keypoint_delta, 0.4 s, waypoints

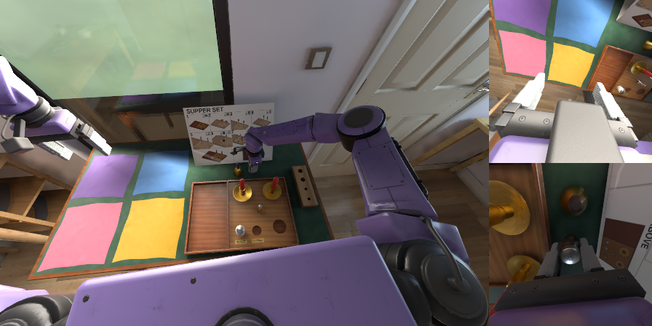R 40 688 412, 0 100 0, -25 0 97, 37. L -437 364 264, 0 100 0, 99 0 14, 94. Base. Head -8 58. Camera 759, 0 85 53, 100 0 0

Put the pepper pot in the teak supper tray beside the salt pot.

R511425458498500507502500492 L500500500 B500500500
